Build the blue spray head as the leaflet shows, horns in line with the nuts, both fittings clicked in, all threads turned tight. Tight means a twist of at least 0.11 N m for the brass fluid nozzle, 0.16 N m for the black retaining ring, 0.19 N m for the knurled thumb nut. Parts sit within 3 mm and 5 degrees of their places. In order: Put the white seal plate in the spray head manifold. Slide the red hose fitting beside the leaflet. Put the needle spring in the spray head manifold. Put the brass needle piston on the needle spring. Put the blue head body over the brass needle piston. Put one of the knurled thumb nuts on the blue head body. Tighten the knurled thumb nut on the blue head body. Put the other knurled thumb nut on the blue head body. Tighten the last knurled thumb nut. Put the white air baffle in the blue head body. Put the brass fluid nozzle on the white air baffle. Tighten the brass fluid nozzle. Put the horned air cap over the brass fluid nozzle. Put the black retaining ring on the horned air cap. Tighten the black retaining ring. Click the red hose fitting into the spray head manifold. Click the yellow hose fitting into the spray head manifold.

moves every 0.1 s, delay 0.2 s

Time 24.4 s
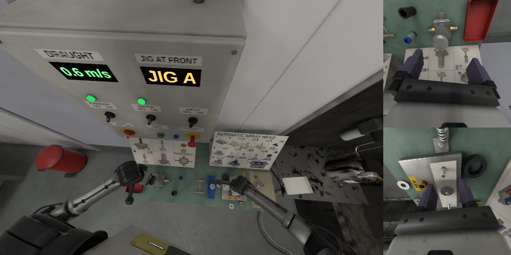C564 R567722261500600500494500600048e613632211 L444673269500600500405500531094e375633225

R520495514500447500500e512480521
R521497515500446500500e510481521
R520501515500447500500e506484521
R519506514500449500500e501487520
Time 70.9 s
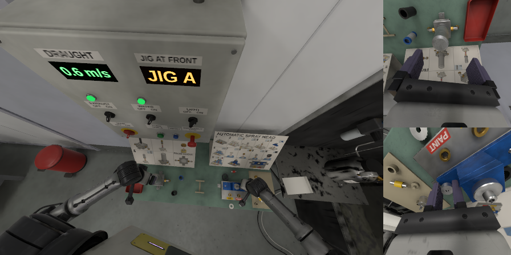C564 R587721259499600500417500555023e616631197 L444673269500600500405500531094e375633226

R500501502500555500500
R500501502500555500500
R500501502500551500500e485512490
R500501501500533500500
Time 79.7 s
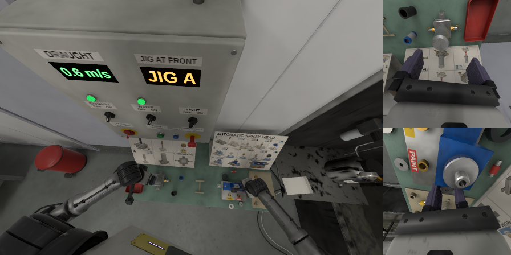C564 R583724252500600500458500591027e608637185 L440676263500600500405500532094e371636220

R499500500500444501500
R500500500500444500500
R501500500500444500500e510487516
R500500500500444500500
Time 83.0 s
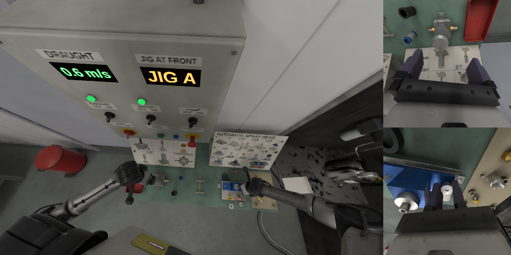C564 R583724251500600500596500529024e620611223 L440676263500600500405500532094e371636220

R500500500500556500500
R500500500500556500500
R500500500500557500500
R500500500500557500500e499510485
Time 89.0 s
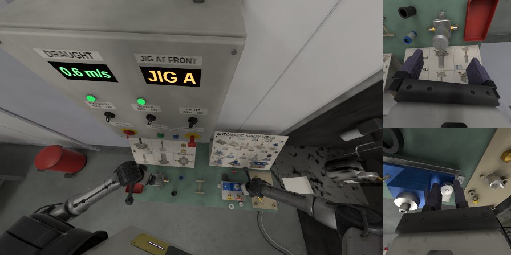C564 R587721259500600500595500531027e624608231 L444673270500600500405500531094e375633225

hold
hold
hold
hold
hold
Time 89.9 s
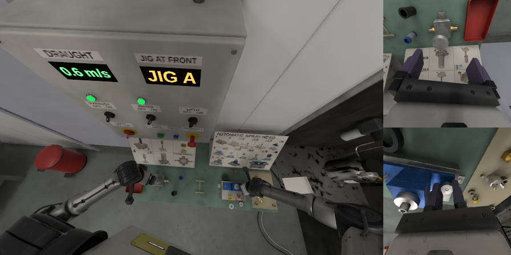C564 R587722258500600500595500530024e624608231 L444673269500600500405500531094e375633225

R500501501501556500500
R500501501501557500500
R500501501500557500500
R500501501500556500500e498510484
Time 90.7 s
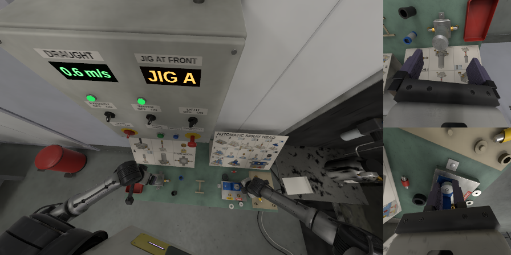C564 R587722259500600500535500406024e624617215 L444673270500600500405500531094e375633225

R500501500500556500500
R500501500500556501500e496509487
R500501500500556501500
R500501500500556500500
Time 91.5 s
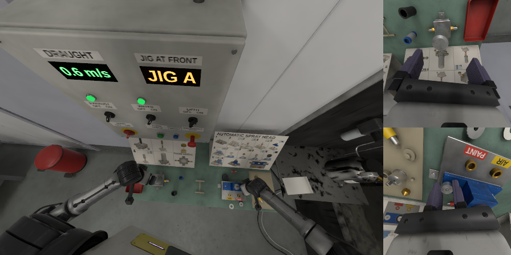C564 R587722259500600500404500471024e620626202 L444673269500600500405500531094e375633225

R500501500500556501500
R500501500500556501500
R500500500500556500500
R499500500500556500500e487512487
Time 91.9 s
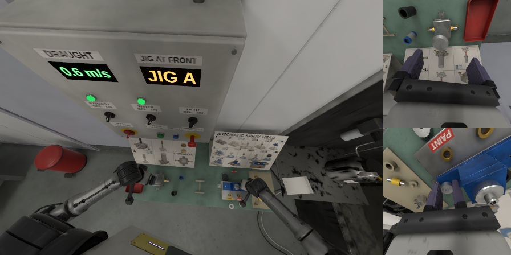C564 R587722259500600500414500550024e616631197 L444673270500600500405500531094e375633225

R499500500500556500500
R499500500500556500500
R499500500500553500500
R499500500500534500500
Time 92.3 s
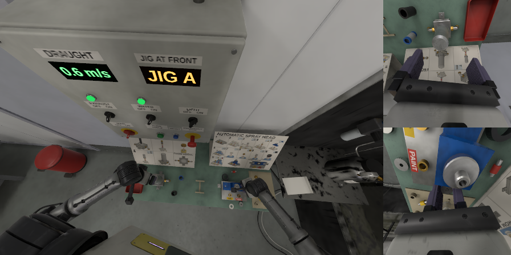C564 R587722259500600500477500597024e610636191 L444673269500600500405500531094e375633225

R499500500500513500510
R499500500500502501504
hold
R500500500500499500500
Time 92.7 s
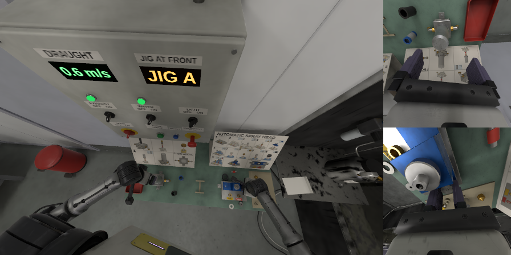C564 R587722259500600500528500596024e605640187 L444673270500600500405500531094e375633225

hold
hold
R500500501500496500500e504497503
R500500501500477500500e510492507
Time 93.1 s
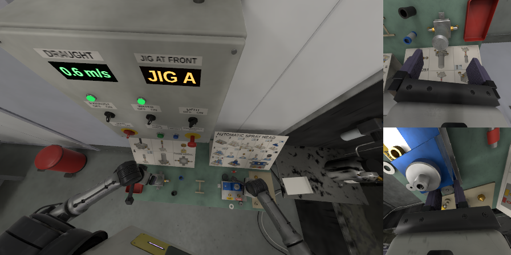C564 R587722258500600500527500596028e605640187 L444673270500600500405500531094e375633225

R500500501500457500500
R500500500500446500500
R500500499500444500500
R500500499500444500500e516486514
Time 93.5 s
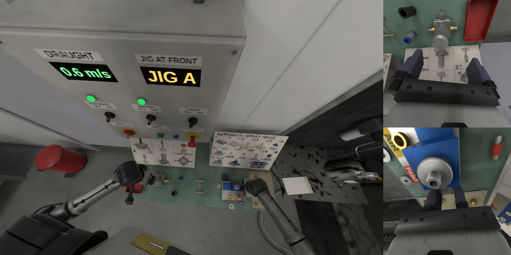C564 R587722259500600500496500600028e608637190 L444673270500600500405500531094e375633225

R500500500500444500500
R500500501500444500500
R500500500500444501500
R500500499500444501500
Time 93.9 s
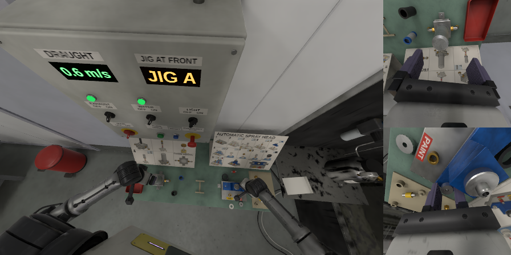C564 R587722259500600500425500566028e615632196 L444673269500600500405500531094e375633225

R500500500500444500500
R500500500500444500500e509488516
R499500500500444500500
R501499500500443500500
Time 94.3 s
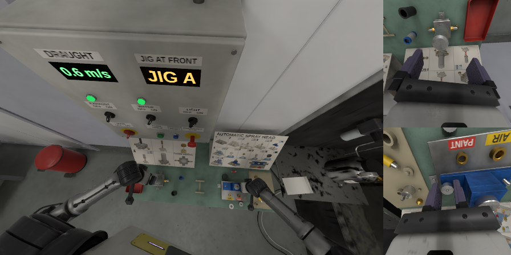C564 R587722259500600500400500490028e619627201 L444673269500600500405500531094e375633225

R500500500500443500500
R500500500500444500500
R500500500500444500500e506489516
R500500500500444500500
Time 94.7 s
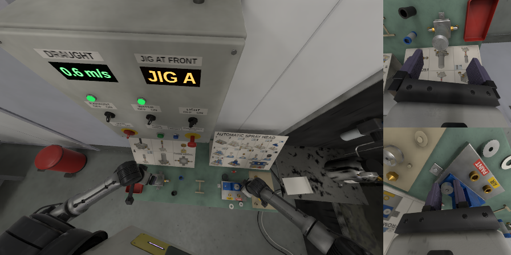C564 R587722259500600500440500420028e622623207 L444673269500600500405500531094e375633225

R501500500500444500500
R500500500500444500500
R500500500500444500500
R500499500500444500500e502487520
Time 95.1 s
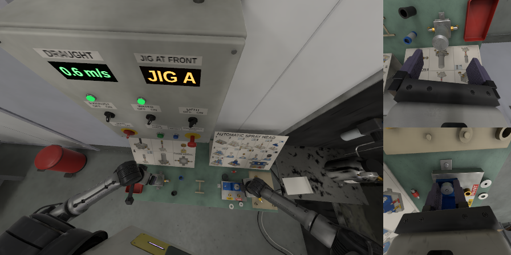C564 R587722259500600500517500401028e624618214 L444673270500600500405500531094e375633225

R499499501500444501500
R500500501500444501500
R500501500500444500500
R500500499501444500500
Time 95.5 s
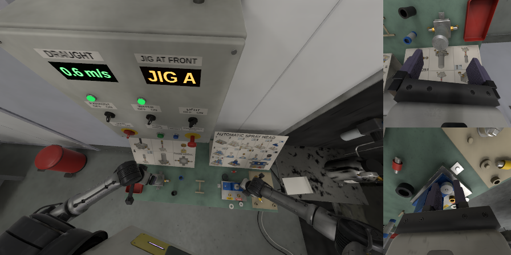C564 R587722259500600500583500444028e624613221 L444673270500600500405500531094e375633225

R499499500500447500500
R500500500500466500500
R500500501500487500500
hold
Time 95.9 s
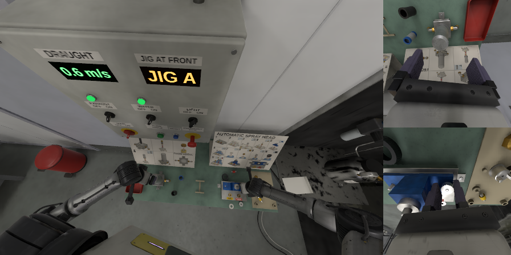C564 R587722258500600500598500521028e624609229 L444673269500600500405500531094e375633225

hold
R500500500500501500484
hold
hold
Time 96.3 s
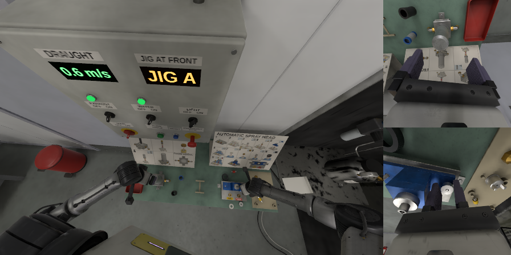C564 R587722259500600500595500532028e624608231 L444673269500600500405500531094e375633225

hold
hold
hold
R500500500500503500500
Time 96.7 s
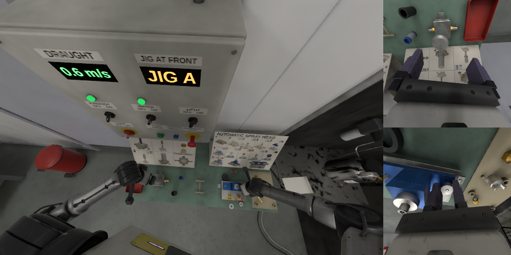C564 R587722259500600500595500532025e624608231 L444673270500600500405500531094e375633225

R500500500500523500500
R500500500500544500500
R500500500500554500500
R500500500500556500500
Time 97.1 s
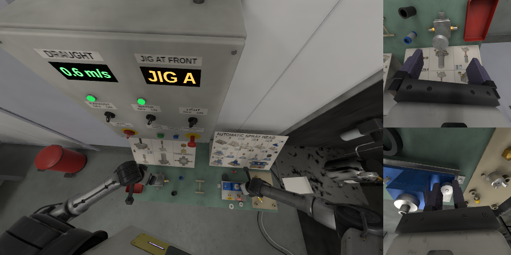C564 R587722259500600500598500519024e624609229 L444673270500600500405500531094e375633225

R500500500500557500500
R500500500500557500500e499510484
R500500500500557500500
R500500500500557500500
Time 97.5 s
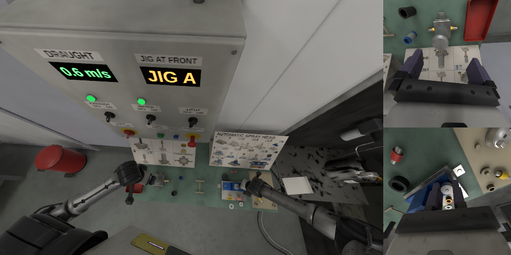C564 R587722259500600500582500443024e624614220 L444673269500600500405500531094e375633225

R500500500500556500500
R500500500500556500500
R500500500500557500500
R500500500500557501500
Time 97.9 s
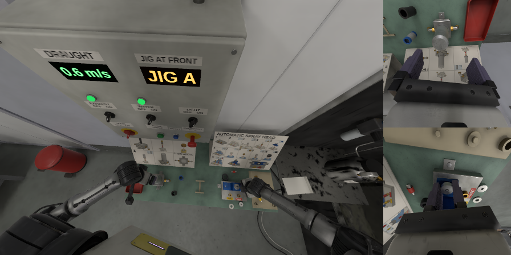C564 R587722259500600500514500401024e623619213 L444673269500600500405500531094e375633225

R500500500500557501500e496509487
R500500500500557500500
R500500500499557500500
R500500500500557500500
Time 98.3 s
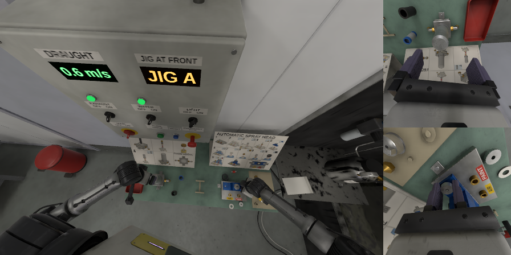C564 R587722259500600501437500423024e622623207 L444673269500600500405500531094e375633225

R500500500500556500500
R500500500500553500500
R500500500500539500500e494506492
R500500500500524500500
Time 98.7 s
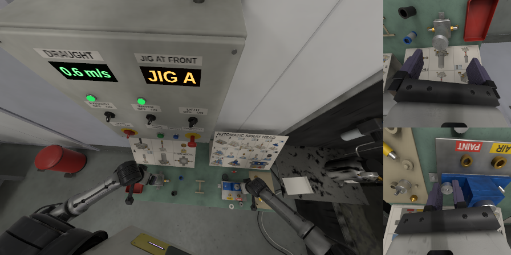C564 R587722259500600500400500494024e618628201 L444673270500600500405500531094e375633225

R500500500500516500500
R500500500500514500500
R500500500500513500500
R500500500500514500500
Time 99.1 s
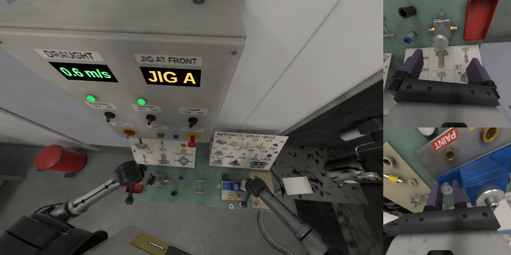C564 R583725251500600500407500537024e612633190 L440676263500600500405500532094e371636220

R500500500500514500500
R500500500500514500500
R500500500500514500500
R500500500500514500500
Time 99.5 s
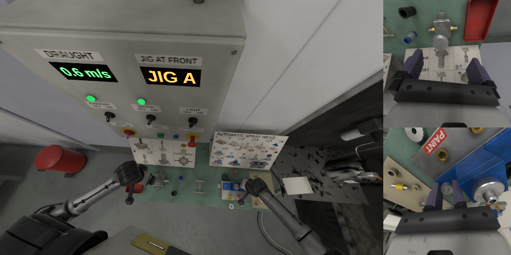C564 R587722259500600500416500554024e615631196 L444673269500600500405500531094e375633225

R500500500500514500500
R500500500500514500500
R500500500500514500500
R500500500500514500500
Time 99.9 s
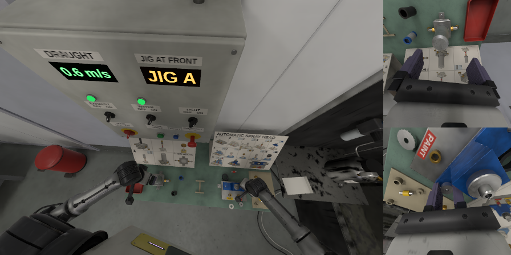C564 R587722259500600500428500570024e614633195 L444673269500600500405500531094e375633225

R500500500500514500500e499501498
R499500500500514500500
R500500500500514500500
R499500500500514501500
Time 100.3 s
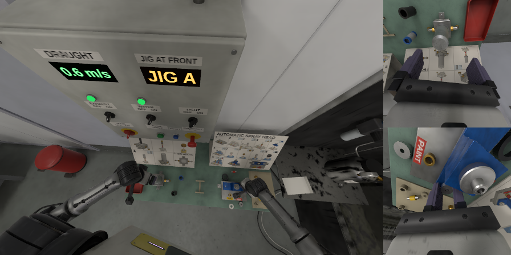C564 R587722259500600500444500583024e612634194 L444673269500600500405500531094e375633225

R500500500500511500500
R500500500500507500500
R500500500500505500500
R500500500500505500500
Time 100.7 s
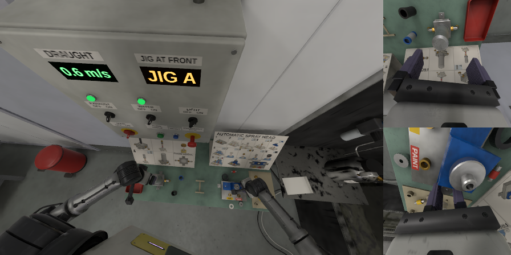C564 R587722259500600500459500591024e611635192 L444673269500600500405500531094e375633225

R500500500500505500500
R500500500500506500500
R500500500500509500500
R500500500500512500500
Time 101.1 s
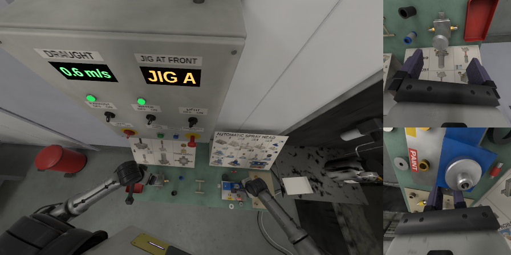C564 R587722259500600500465500594023e611635192 L444673270500600500405500531094e375633225

R500500500500511500500
R500500500500499500500
hold
hold
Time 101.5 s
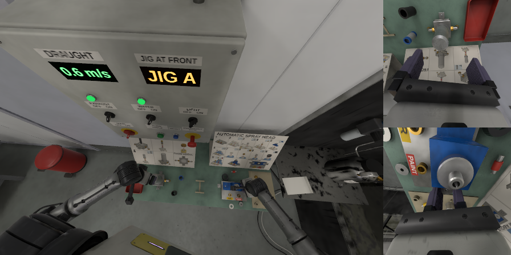C564 R587722259500600500478500598023e610636191 L444673269500600500405500531094e375633225

hold
hold
R500500500500506500500
R500500500500513500500
R500500500500517500500
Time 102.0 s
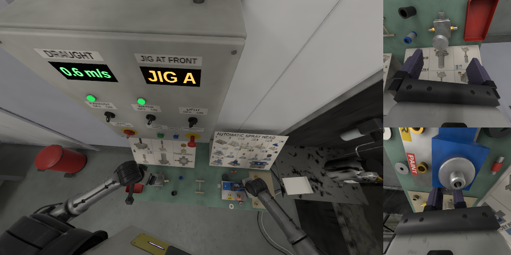C564 R587722259500600500474500597023e610636191 L444673269500600500405500531094e375633225

R500500500500517500500
R500500500500511500500
R500500500500505500500
hold
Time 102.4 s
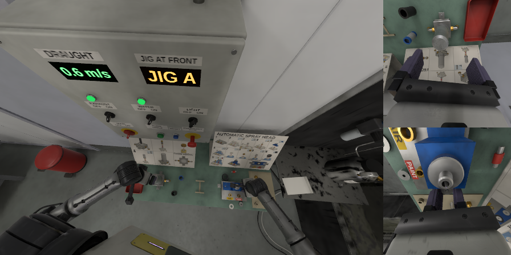C564 R587722259500600500493500600024e608638190 L444673269500600500405500531094e375633225

R500500500500501500510
hold
hold
hold
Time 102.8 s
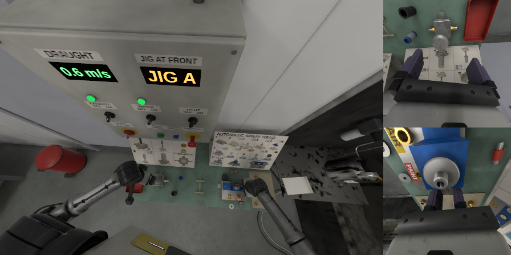C564 R587722259500600500497500600024e608638189 L444673270500600500405500531094e375633225

hold
hold
R500493499
R500484498500498500500
R500474495500491500500
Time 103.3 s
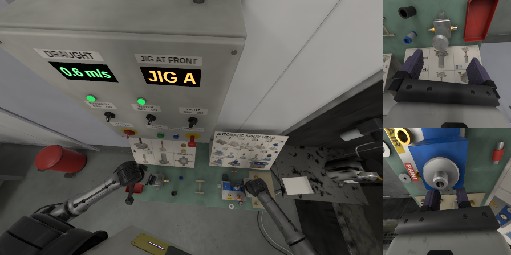C564 R587722259500600500498500600034e607638189 L444673269500600500405500531094e375633225

R498468490500482500503
R496474481500469500500e524477491
R494487473500458500500e523476492
R493503469500450500500
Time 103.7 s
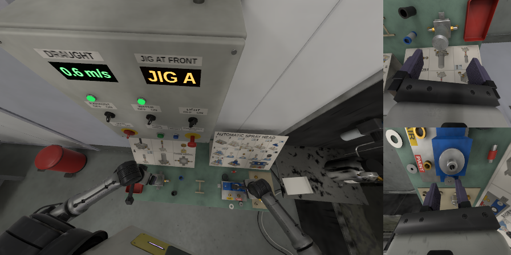C564 R586712256500600500485500599034e613633186 L444673270500600500405500531094e375633225

R493515467500446500500
R492522467500446500500
R493524468500449500500
R495523474500458500500
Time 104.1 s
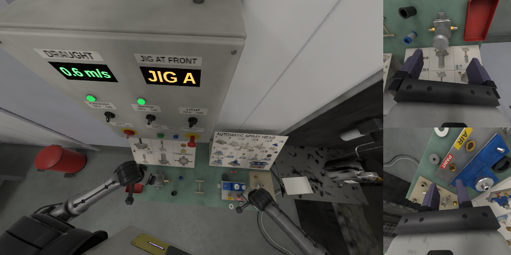C564 R584712244500600500426500567037e620625183 L444673270500600500405500531094e375633225

R496520482499470500500
R498515491499484500500
R499509497500494500500
R500504499
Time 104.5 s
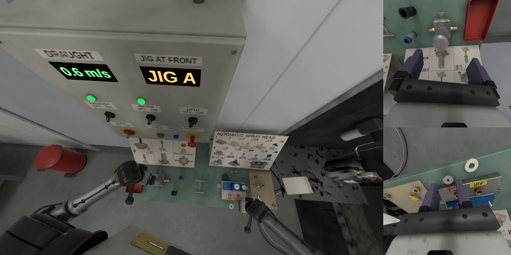C564 R581721233500600500401500512037e621625183 L444673269500600500405500531094e375633225

hold
hold
hold
R500504500
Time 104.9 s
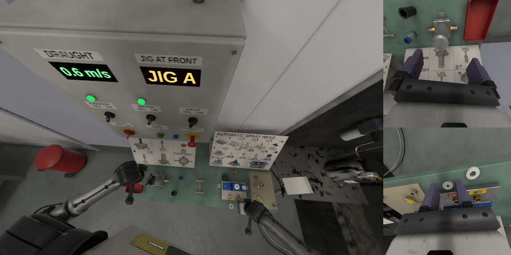C564 R581724232500600500400500506037e620626183 L444673270500600500405500531094e375633225

R500508500
R500513499
R500514500
R500511500
R500506500
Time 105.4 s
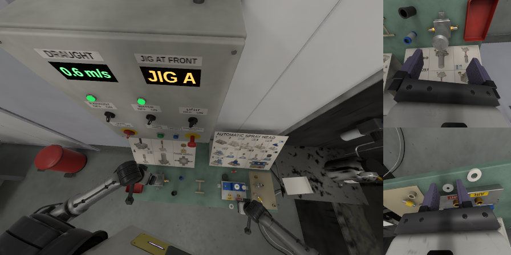C564 R581727232500600500400500507037e619627183 L444673270500600500405500531094e375633225

R500503500
hold
hold
R500500500500500500475
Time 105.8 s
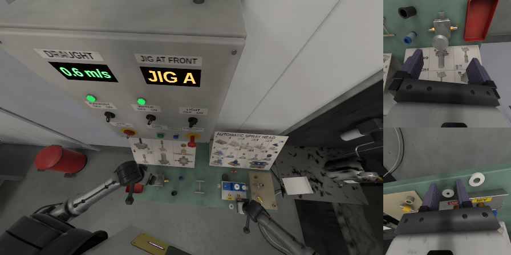C564 R581730232500600500400500507037e617629184 L444673269500600500405500531094e375633225

hold
hold
hold
hold
hold
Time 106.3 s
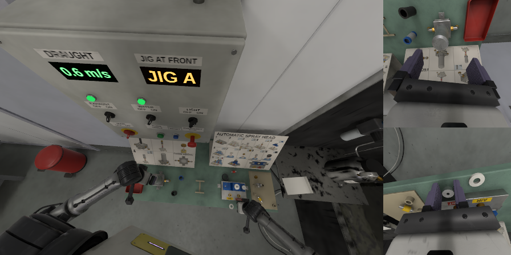C564 R581730232500600500400500506025e617629184 L444673269500600500405500531094e375633225

hold
hold
R500493500
R500485501500498500500e509491501
R498476504500490500500
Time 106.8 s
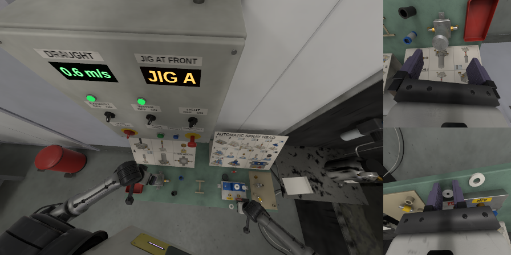C564 R581730232500600500400500506024e617629184 L444673269500600500405500531094e375633225

R495471508500479500500
R491472513500465501500
R488475517500453500500
R486477520500447500500
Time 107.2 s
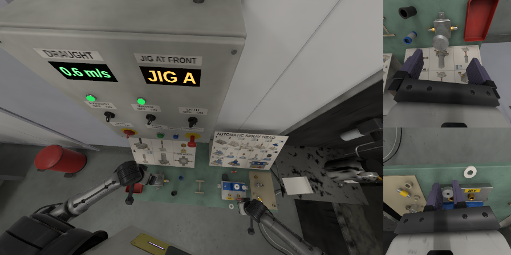C564 R580720234500600500401500485024e621624185 L444673269500600500405500531094e375633225

R485479521500445500500
R485480520500444500500
R485481520500443500500e504491533
R485484520500443500500e502491535
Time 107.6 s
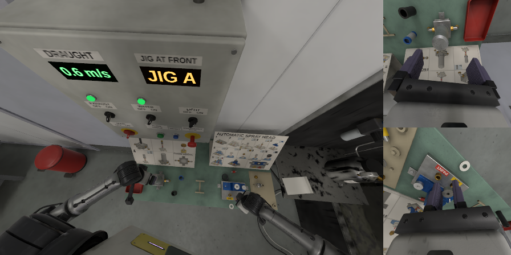C564 R574710242500600500439500421024e625620195 L444673269500600500405500531094e375633225

R486487521500444500500
R485492520500444500500
R485497520500444500500
R485501521500443500500
